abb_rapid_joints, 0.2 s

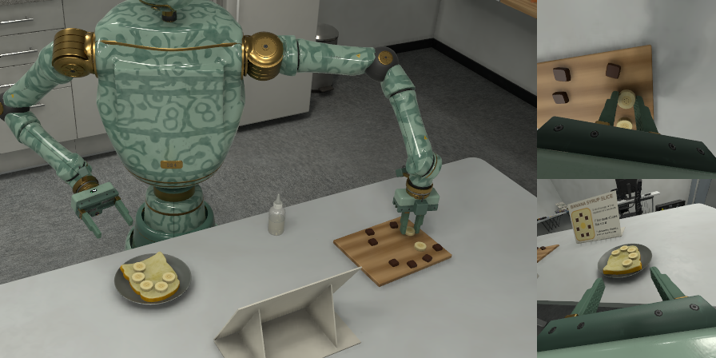R joints -25 44 -27 130 140 14 51, 328 -142 84, 78 55 -31, 58 -82 1, 80. L joints 60 93 -95 79 118 -55 1, 281 650 32, 1 -1 -100, -8 100 -1, 28. Torso joints 311. Base. Camera 1758 69 1176, -83 10 -55, 9 99 6
T_ROB_R: MoveAbsJ [-24.9,43.5,-27.0,129.7,140.1,13.5,50.8], vmax, fine, tool0;
T_ROB_R: g_MoveTo 79.6;
T_ROB_L: MoveAbsJ [59.8,92.5,-95.3,78.9,117.8,-55.3,0.5], vmax, fine, tool0;
T_ROB_L: g_MoveTo 28.0;
Set_torso [311.4];
Set_base [0.0,0.0,0.0];

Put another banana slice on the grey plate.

T_ROB_R: MoveAbsJ [-25.0,43.5,-27.0,129.7,140.2,13.4,50.8], vmax, fine, tool0;
T_ROB_L: MoveAbsJ [61.0,96.2,-92.4,86.5,114.2,-59.3,5.8], vmax, fine, tool0;
T_ROB_L: g_MoveTo 27.1;
Set_base [-0.2,0.1,0.0];
